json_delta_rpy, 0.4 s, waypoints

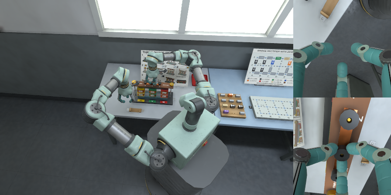R 489 -209 201, 1 0 -100, -34 94 0, 17, tips 0 -16 146, 14 8 145, -15 8 146. L 472 50 250, 0 0 -100, -96 -27 0, 33, tips 0 25 147, 21 -12 147, -21 -12 146. Base. Camera -120 389 1175, 45 -39 -81, -69 -72 -3

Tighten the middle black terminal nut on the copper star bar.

{"right": {"position": {"x": 0.8, "y": 0.9, "z": 0.6}, "rotation": {"roll": 0.0, "pitch": 0.1, "yaw": -37.4}, "grip": 0.02, "thumb": {"thumb_x": 0.0, "thumb_y": 22.7, "thumb_z": -13.3}, "index": {"index_x": -28.3, "index_y": -11.3, "index_z": -19.3}, "middle": {"middle_x": 27.3, "middle_y": -19.3, "middle_z": -21.1}}, "left": {"position": {"x": 0.0, "y": 0.2, "z": -0.1}, "thumb": {"thumb_x": 0.0, "thumb_y": 0.7, "thumb_z": -0.5}, "index": {"index_x": -0.7, "index_y": -0.4, "index_z": 0.1}, "middle": {"middle_x": -0.1, "middle_y": 0.3, "middle_z": 0.0}}, "base": {"forward": 0.0, "left": 0.1, "turn_left": 0.0}}
